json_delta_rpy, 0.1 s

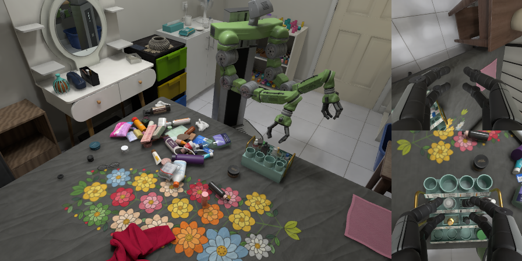R 621 -123 207, 21 -41 -89, -86 -50 2, 51, tips 19 -34 146, 18 33 147, -18 33 147, -18 -33 147. L 625 295 270, 49 8 -87, 84 22 50, 24, tips 18 20 147, 18 -20 147, -18 -20 147, -18 20 147. Base. Camera 1497 -1032 1163, -72 32 -62, 38 92 3

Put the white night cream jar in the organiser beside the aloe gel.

{"right": {"position": {"x": -0.8, "y": -20.8, "z": 2.3}, "rotation": {"roll": 0.4, "pitch": 1.0, "yaw": -0.8}, "grip": 0.41}}
